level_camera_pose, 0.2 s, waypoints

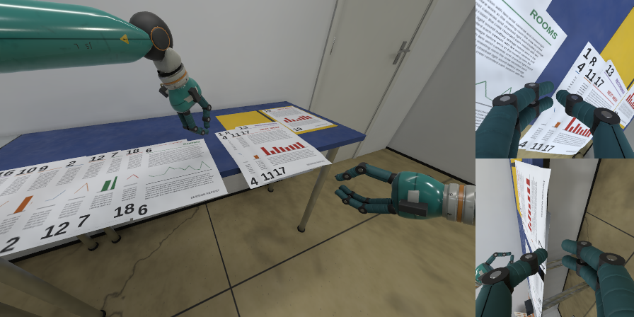R 253 268 274, -57 44 70, 29 90 -33, 18, tips 0 -18 145, 12 17 147, -12 17 146. L -102 197 449, 24 90 36, 48 -43 76, 3, tips 0 10 145, 12 -9 146, -12 -9 147. Base. Head 0 35. Camera 1041, 0 57 82, 100 0 0
R563567318443544570529590467018t500500500i500500500m500500500 L474549362524590536548457576003t500500500i500500500m500500500 B500500500 E500500

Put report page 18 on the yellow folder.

R551572316443546568531589466018 L474549363524591535548457577003i500499501
